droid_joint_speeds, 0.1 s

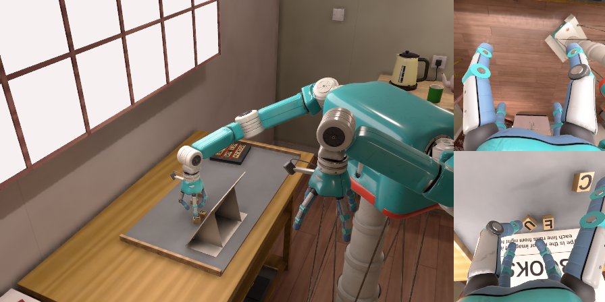R joints 55 37 -46 56 63 -86 -146, 569 -324 81, 0 1 -100, -98 20 1, 32, tips 0 -23 124, 99 0 106, 0 23 123, -43 0 131. L joints 94 68 -59 88 -74 112 -45, 465 319 461, 0 0 -100, 0 -100 0, 126, tips 0 73 123, 73 0 123, 0 -73 123, -73 0 123. Torso joints 529. Base. Camera 941 907 1043, -33 -80 -49, -92 39 -2

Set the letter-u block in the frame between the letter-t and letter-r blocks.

[-0.03, -0.02, -0.01, -0.02, -0.02, 0.05, -0.01, 0.75, 0.000, 0.000, 0.000, 0.000, 0.000, 0.000, 0.000, 0.000, 0.000, 0.014, 0.000, -0.002, 0.00, 0.00, 0.00, 0.00, 0.00, 0.00, 0.00, 0.00, 0.000, 0.000, 0.000, 0.000, 0.000, 0.000, 0.000, 0.000, 0.000, 0.000, 0.000, 0.000, 0.000, 0.000, 0.000, 0.00]
